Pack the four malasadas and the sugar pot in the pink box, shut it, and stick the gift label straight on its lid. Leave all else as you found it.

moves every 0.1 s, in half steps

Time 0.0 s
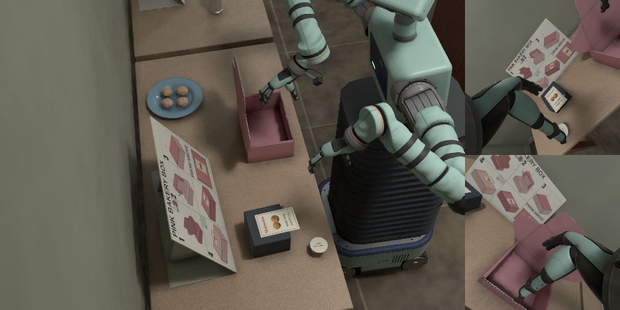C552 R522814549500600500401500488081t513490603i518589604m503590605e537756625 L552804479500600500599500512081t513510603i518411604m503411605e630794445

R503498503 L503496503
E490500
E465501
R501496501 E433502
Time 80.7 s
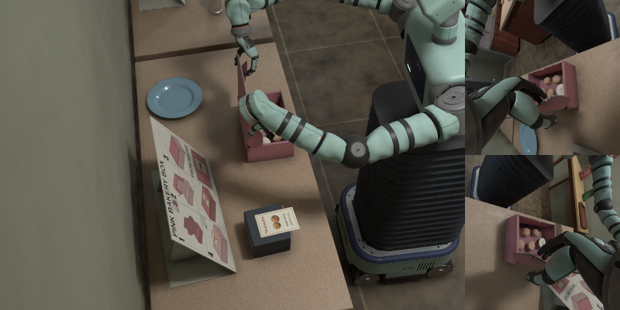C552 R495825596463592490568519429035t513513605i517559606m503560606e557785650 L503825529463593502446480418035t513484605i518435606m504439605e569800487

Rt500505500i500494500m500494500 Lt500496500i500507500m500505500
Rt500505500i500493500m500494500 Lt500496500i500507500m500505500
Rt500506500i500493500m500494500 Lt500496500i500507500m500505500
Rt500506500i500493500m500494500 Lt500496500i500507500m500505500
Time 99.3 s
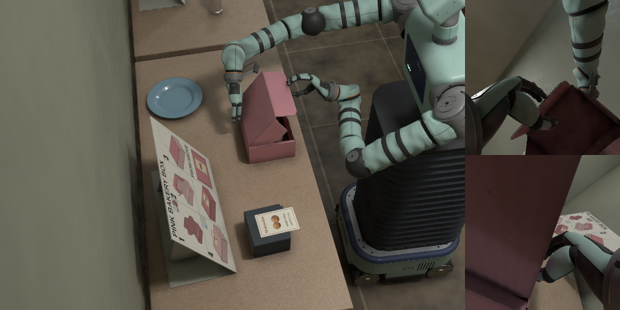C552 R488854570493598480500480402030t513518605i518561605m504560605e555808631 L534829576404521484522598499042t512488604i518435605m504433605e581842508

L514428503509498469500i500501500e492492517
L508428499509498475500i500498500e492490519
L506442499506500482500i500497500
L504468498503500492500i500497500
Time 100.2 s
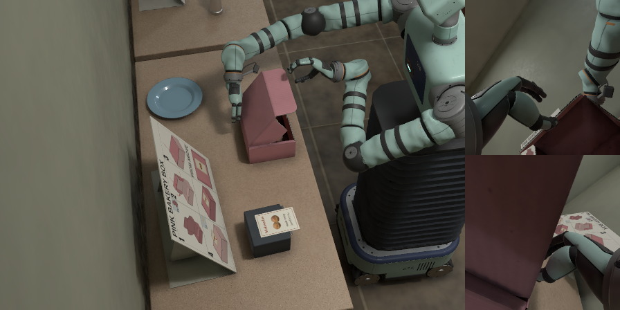C552 R488854570493598480500480402030t512518605i518561605m504560605e555808631 L536816577409539485539592504043t512488604i518433605m504433605e580840512

L496470500505500488500
L486444501509498475500
L468452497509498469500e489482533
L453472491507500467500e488478519
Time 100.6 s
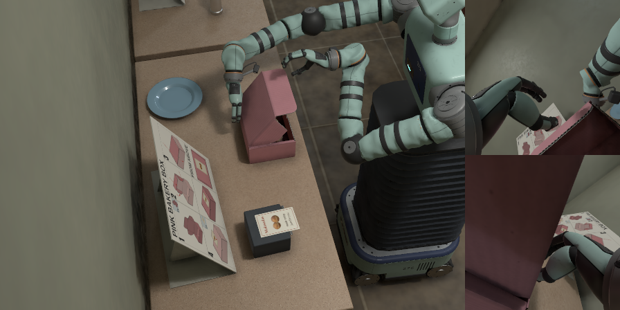C552 R488854570493598480500480402030t512518605i518561605m504560605e555808631 L530808576419557487556582509043t512488604i518433605m504433605e579838518

L449496487507500469500e493486509
L457518488507500473500e498496504
L479528492504500482500e502506496
L498532496501500492500e507512493
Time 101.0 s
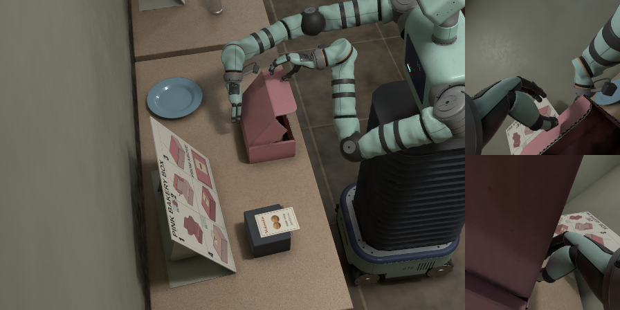C552 R488855570493598480500480402030t512518605i518561605m504560605e555808631 L523813575430571489570571512043t512488604i518433605m504433605e579838520

L508534499e509516489
L512534501e509516489
L512536501t500502500e511514489
L510536499e509514487
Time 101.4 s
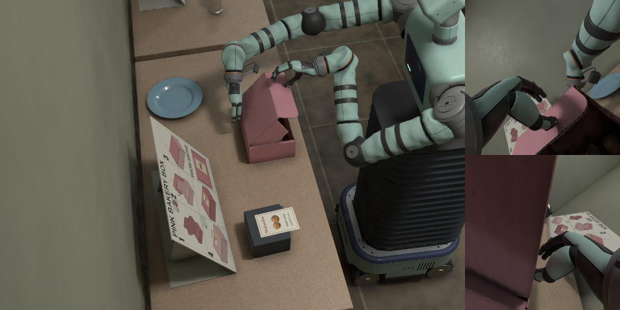C552 R488854570493598480500480402030t512518605i518561605m504560605e555808631 L525821575431571489570570512042t512487604i518433605m504433605e581841518

L506536499498500504500
L500536498497500506500
L490532497499498508500
L484532496499498510500t500502501m499500501
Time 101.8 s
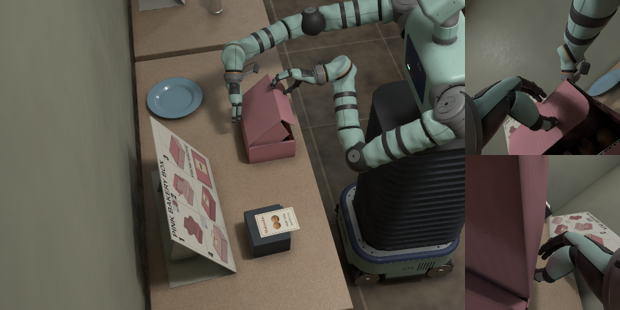C552 R488854570493598480500480402030t512518605i518561605m504560605e555808631 L524829575427567487566574512043t512488604i518433605m504433605e583844514

L482530494497500510500
L482526494497500510500
L488514497
Rt502500500
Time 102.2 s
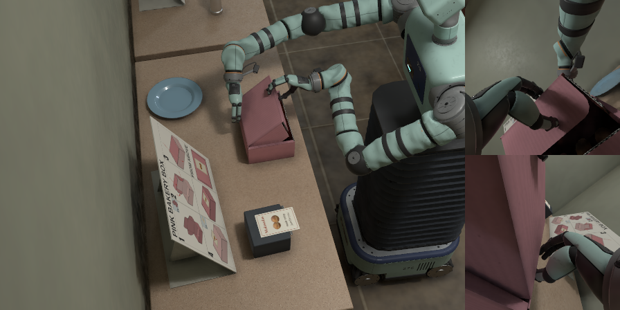C552 R488854570493598480500480402030t511518605i518561605m504560605e555808631 L521834574424563486562577511044t513489605i518433605m503433606e582844512

L500498498
L500498498
Rt502499499 L500500498t500500499
Rt503499499 L500510498499502506500e497494490
L502520498499502510500e497496486
L506522499497500510500
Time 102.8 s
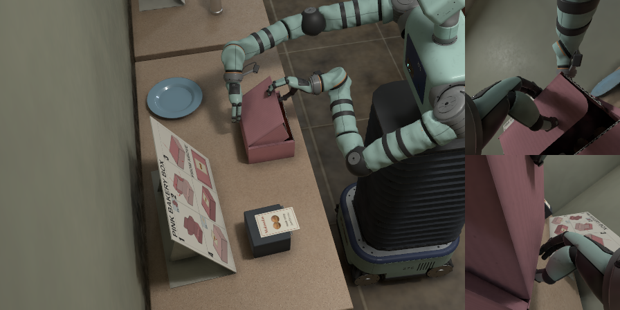C552 R488854570493598480500480402029t512519604i518561605m504560605e555808630 L521836574421560486560580510044t513489604i518432605m503433606e582843510

Rt502499501 L510520499497500510500m500500499
L512520501497502508500
Rt502499501 L512520501
L512516501503500494500t500500501m501501500
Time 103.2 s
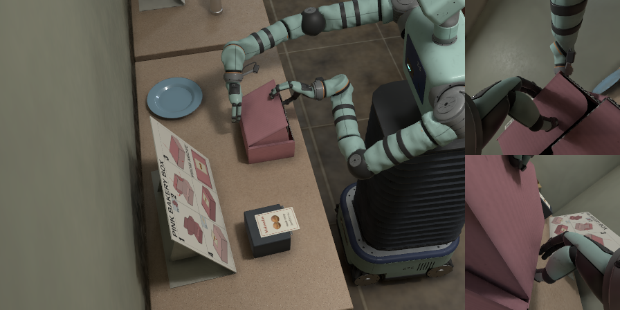C552 R488854570493598480500480402030t513518604i518561605m504560605e555808631 L523841574418556486556583508045t513489604i518432605m503432605e584845509

L514512503504500482500i499502500
L514512503505500474500m501502500
L514514503507500471500t500495500i500503500m500501500e511510513
Rt501500500 L514518503507500471500t500489499i500507500m500503500e509510511
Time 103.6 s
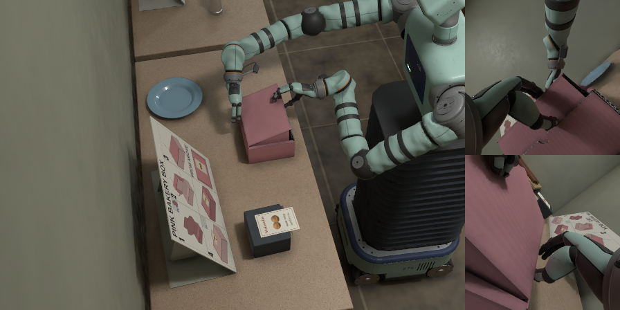C552 R488854570493598480500480402031t514517605i518561605m504560605e555808631 L526845575430570488569571511042t513486605i517432605m504432605e587848511

L510520501505500472500t501487498i500510499m500505499
L506524501504500478500t500498500i500505500m500502500
L504526500504500484500t500501501i500506500m500505500
L500528500501500486500t500506502
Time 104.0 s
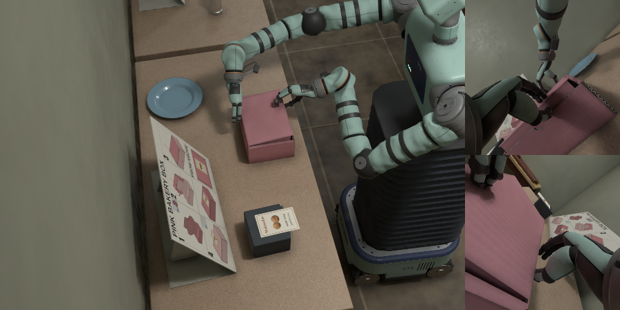C552 R488854570493598480500480402031t513517605i518561605m504560605e555808631 L528849576442581491580559513020t513467601i517436606m504435605e589851513

Rt500501500 L496532498499500490500t500512504
L494528497499500494500i500503500
L492524497t499519506i500502499
Rt503500500 L492522497500500496500
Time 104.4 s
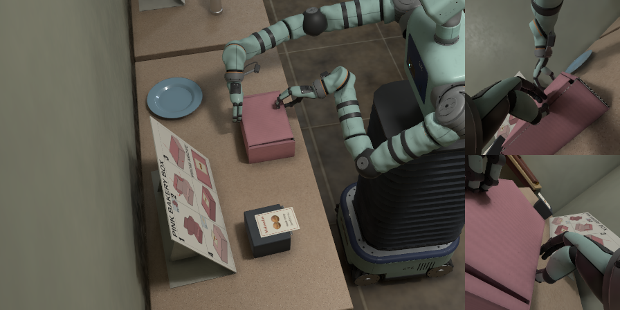C552 R489854570493598480500480402030t511518604i518561605m504560605e555808630 L529851576445583491582555513013t513461598i518437606m504435605e590851514

Rt504500500 Lm500503500
Lt499521507i500502500
Rt504500500
R498498498t505500500 L496512498
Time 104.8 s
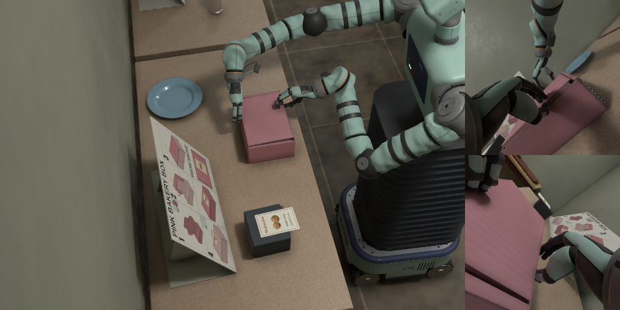C552 R489854570493598480500480402030t511518604i518561605m504560605e555808630 L529851576446584492583555513013t514461597i518437605m504434606e590852514

R492496497500502504500 L509490495498500502500t499522507i500501500
R488494497499504506500 L518466480497498506500t499522507e503502488
R490492497499506506500t500500501 L517452447495496512500t498519505e502498462
R492488497501506508500t498500500 L512450419494494516500e502498440
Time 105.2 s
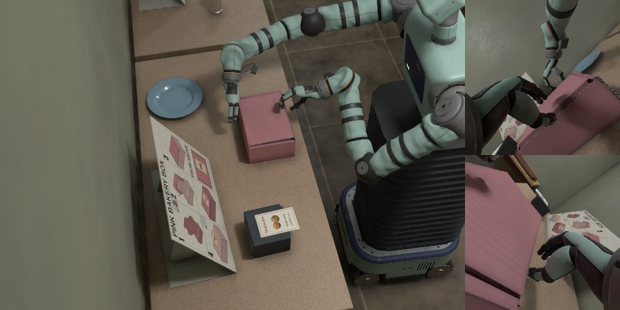C552 R485854570489597480498480402030t515518605i518561605m504560605e555808630 L531844568441580489579560513032t513482604i518438605m504438605e591852510

R494486497501506508500 L507458406494492516500e503496428
R494484501499504508500t498500500 L501468404492492515500e506492422
R491482505499504508500 L498480401491490513500t500501500e510488415
R493482507499504506500t499500500 L496492401491488511500e517484413
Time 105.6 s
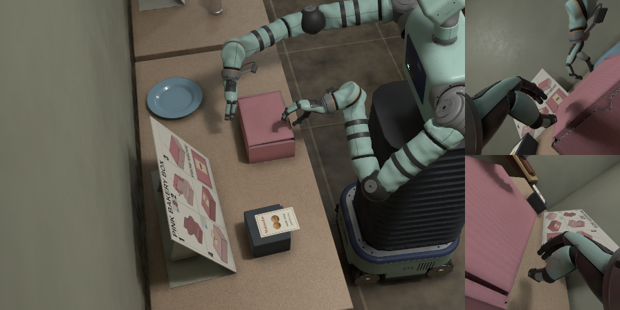C552 R482851570483597481495480402030t513518605i518561605m504560605e555807632 L531838546434573481572568514033t513484604i518438605m504438605e592851493

R497482508499502506500 L496498401493488511500e523480412
R499484510 L498504401493490511500e529478412
R499486512500502504500 L497510403491490509500e532476417
R499488510 L497514403491490509500e536472421
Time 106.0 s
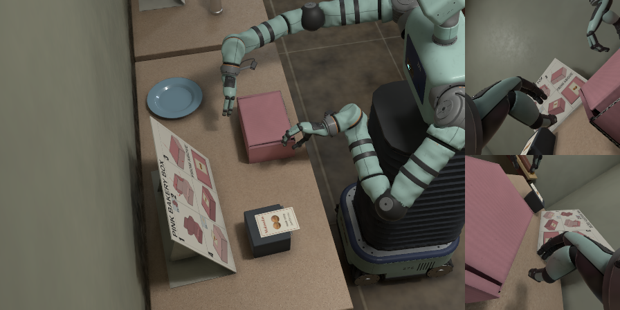C552 R481848572479596481495480402030t513518605i518561605m504560605e555806634 L529840524431566472565574515034t513484604i518438605m504438605e599846473

R499494512500502502500 L501516404491490509500e542468424
R499496512 L503516404491490507500e545464430
R499494510500502502500 L505514404493490505500e544460436
R501496506 L509514404493492505500e546458440
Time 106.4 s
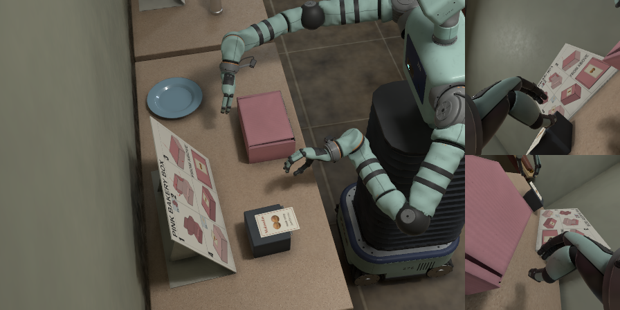C552 R480847575478596481494479402030t513518605i518561605m504560605e555806636 L530844502429561464560579515034t513484604i518438605m504438605e609838457

R504498504 L511514405491492507500e548456444
L511512407491492507500e547454452
L513510409491494505500e546454458
L514510415493494505500e542458466
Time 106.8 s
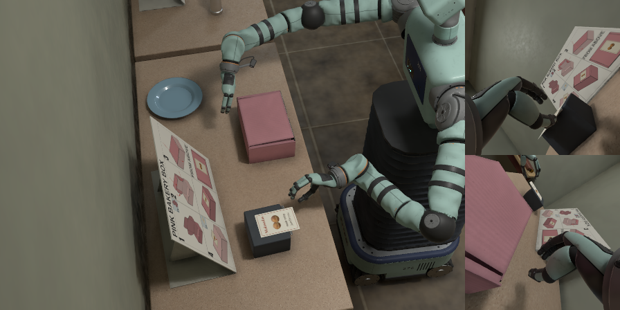C552 R480848575478596481494479402030t513518605i518561605m504560605e555806636 L532847480428555457555582513034t513484604i518438605m504438605e620828445

L513508431494494503500e530466477
L511502453496496504500
L506498478498498502500
L502498496
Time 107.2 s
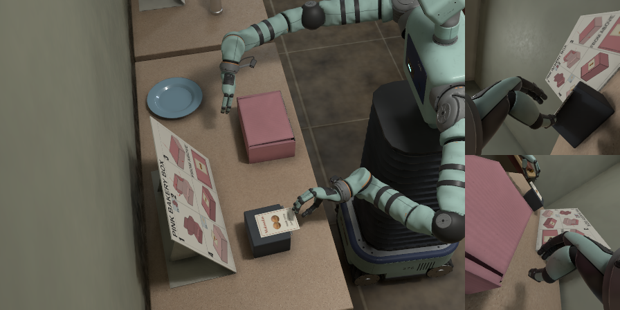C552 R480848575478596481494480402030t513518605i518561605m504560605e555806636 L534848471428552454553584512034t513484604i518438605m504438605e626822441

hold
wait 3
R504496504
L502496504
hold
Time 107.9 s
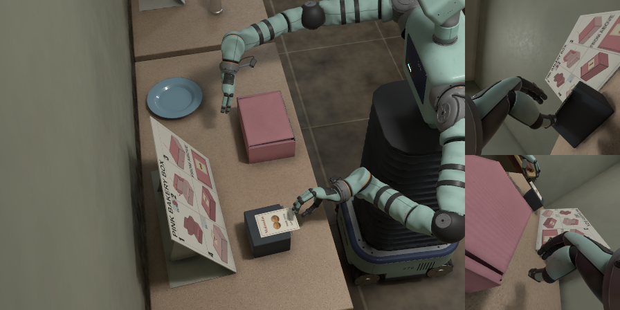C552 R480847575478596481494480402030t513518605i518561605m504560605e555806636 L533848472428552454553584512034t513484604i518438605m504438605e626822441

hold
hold
L490504495504506502500
L479508488508512505500
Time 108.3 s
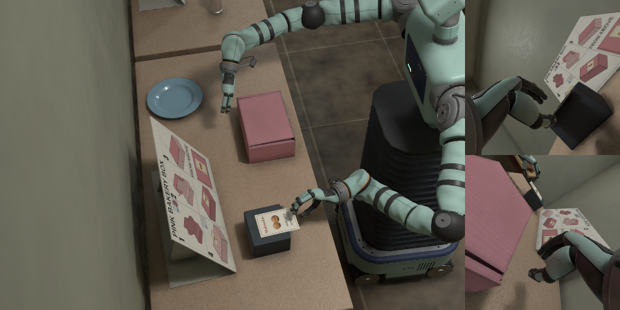C552 R480847575478596481494480402030t513518605i518561605m504560605e555806636 L531849471426552457553584512034t513484604i518438605m504438605e626822441

L475510486507512507500
L479508486506510505500
L491502493
L498498498502502500500
